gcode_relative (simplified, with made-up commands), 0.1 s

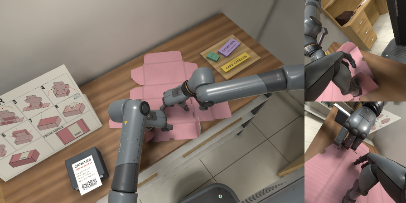R 522 2 15, 1 1 -100, 42 91 1, 69, tips 17 -14 122, 29 101 125, 6 44 75, -13 40 67. L 466 101 34, 8 -1 -100, 30 95 2, 20, tips 17 -21 108, 26 -71 109, 6 -44 75, -13 -40 67. Base. Camera 158 201 858, 46 -15 -88, -43 -90 -7

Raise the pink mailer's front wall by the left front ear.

T1 G91 G1 X0.0 Y0.0 Z0.0 A0.0 B0.0 C0.0 S54.3
T1 M100 (thumb) 0.9 0.4 0.1
T2 G91 G1 X1.6 Y10.2 Z-0.4 A1.8 B-0.4 C-0.9 S15.9
T2 M100 (index) -0.1 1.5 0.0
